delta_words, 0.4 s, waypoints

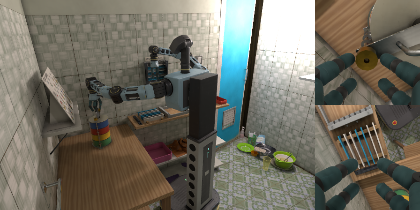R -37 367 1574, 0 100 -1, 8 -1 -100, 22, tips 19 -19 131, 19 19 131, -19 19 131, -19 -19 131. L -510 560 1392, 0 100 0, -25 0 -97, 30, tips 18 23 131, 19 -23 131, -19 -22 131, -19 22 131. Base. Camera 817, -2 37 93, 100 5 0

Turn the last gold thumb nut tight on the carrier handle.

R right 0 tipaway 0 open 1t500499500i500500500m500499500r500500500 L right 0 tipaway 0 close 20t500495500i500505500m500504500r500495500 B500500500
